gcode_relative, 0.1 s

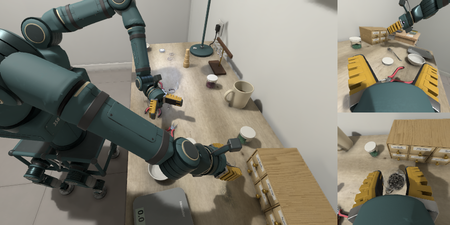R 811 -257 125, 72 33 -61, 42 -91 0, 47. L 622 -51 95, 63 -78 -4, -78 -63 0, 87. Camera 664 -483 565, -6 67 -74, 99 10 1

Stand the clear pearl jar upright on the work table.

T1 G91 G1 X9.2 Y-10.5 Z-9.6 A0.2 B-0.1 C-2.5 S42.2
